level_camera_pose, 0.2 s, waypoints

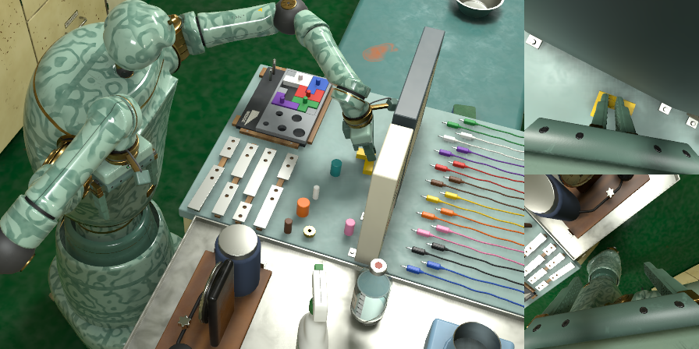R -233 1092 892, 0 100 0, -68 0 -74, 110. L 302 1327 1230, 35 94 -3, -10 0 -100, 13. Base. Camera 1359, 2 75 66, 100 -2 0
R442773473500600500432500426110 L575832558535594497490500400013 B500500500

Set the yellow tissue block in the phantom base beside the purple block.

L575832558535594497490500400000
